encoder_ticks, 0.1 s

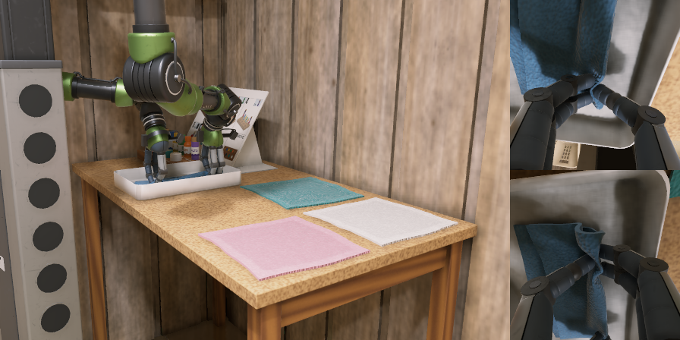R joints -23 -4 88 39 -63 112, 415 -3 834, 1 5 -100, -19 -98 -5, 1, tips 0 -9 142, 12 9 145, -12 10 145. L joints -39 -23 106 33 -69 109, 247 29 837, 1 8 -100, -19 -98 -8, 0, tips 0 6 143, 12 -9 145, -12 -9 146. Torso joints 763. Base. Camera -479 -1083 1167, 69 69 -22, 71 -71 1
1782,2002,3048,2493,1334,3325,1,0,-9,142,12,9,145,-12,10,145,1607,1790,3251,2428,1268,3293,0,0,6,143,12,-9,145,-12,-9,146,763,0,0,2048

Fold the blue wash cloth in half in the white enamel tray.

1781,2005,3040,2487,1334,3328,0,0,0,139,12,2,142,-12,2,141,1610,1790,3243,2438,1276,3282,0,0,-4,138,12,1,141,-12,1,141,763,0,0,2048
